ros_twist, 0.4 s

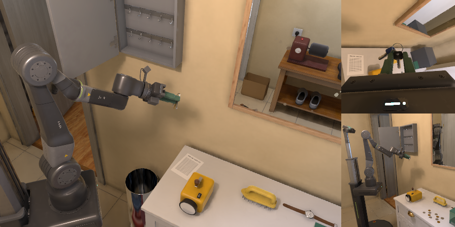R 530 134 460, 89 -10 -44, 31 -58 75, 22. Camera 207 -834 1247, 23 73 -65, 96 -29 2

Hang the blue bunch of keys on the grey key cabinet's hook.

twist: {linear: {x: -0.052, y: 0.151, z: 0.114}, angular: {x: 0.60, y: -0.31, z: 0.23}}
gripper: {position: 0.000}
